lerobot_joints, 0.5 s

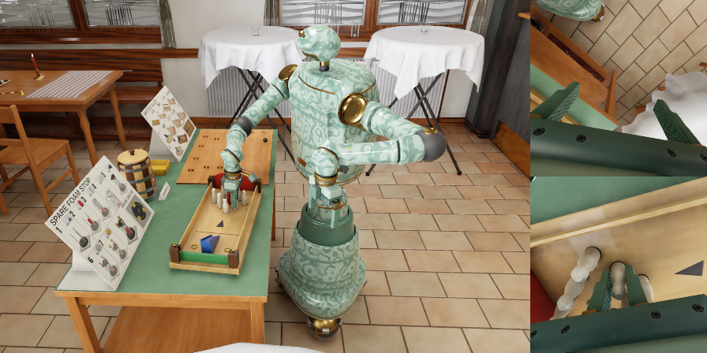R joints 62 2 -70 74 90 -118 139, 476 23 51, 1 0 -100, 59 81 0, 20. L joints 36 94 -34 125 122 -101 65, 336 422 199, 0 0 -100, 0 100 0, 110. Torso joints 340. Base. Camera 957 1257 942, -39 -77 -51, -89 46 -2
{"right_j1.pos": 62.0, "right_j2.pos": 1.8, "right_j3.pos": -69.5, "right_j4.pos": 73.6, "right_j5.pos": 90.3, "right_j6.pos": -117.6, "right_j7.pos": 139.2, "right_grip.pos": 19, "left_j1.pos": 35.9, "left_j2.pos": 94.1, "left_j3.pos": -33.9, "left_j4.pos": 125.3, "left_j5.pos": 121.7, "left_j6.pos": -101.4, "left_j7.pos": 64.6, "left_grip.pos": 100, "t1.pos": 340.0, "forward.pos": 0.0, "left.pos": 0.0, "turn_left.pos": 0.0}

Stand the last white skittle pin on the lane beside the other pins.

{"right_j1.pos": 61.9, "right_j2.pos": 1.8, "right_j3.pos": -69.6, "right_j4.pos": 73.6, "right_j5.pos": 90.1, "right_j6.pos": -117.5, "right_j7.pos": 139.1, "right_grip.pos": 39, "left_j1.pos": 36.0, "left_j2.pos": 94.1, "left_j3.pos": -33.9, "left_j4.pos": 125.3, "left_j5.pos": 121.7, "left_j6.pos": -101.5, "left_j7.pos": 64.6, "left_grip.pos": 100, "t1.pos": 339.9, "forward.pos": 0.0, "left.pos": -0.2, "turn_left.pos": 0.0}
